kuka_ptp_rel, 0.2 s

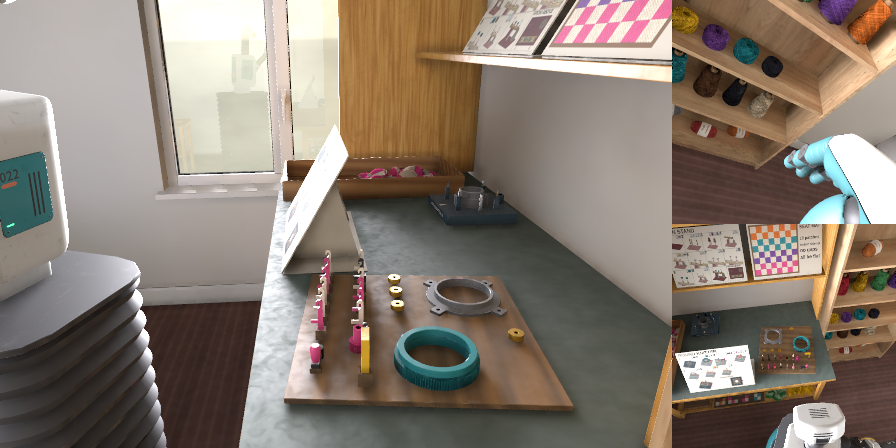R joints 46 64 96 64 -96 6, 496 -525 247, 0 0 -100, 100 0 0, 96, tips 15 -12 123, 21 106 124, 4 106 125, -13 107 122, -28 104 102. Torso joints 268. Base. Camera 721 -521 477, -28 90 -34, 96 29 -2

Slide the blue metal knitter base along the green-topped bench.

PTP_REL {A1 -0.59, A2 0.86, A3 0.47, A4 0.80, A5 0.97, A6 0.46}
SET_torso({t1 -8.6})
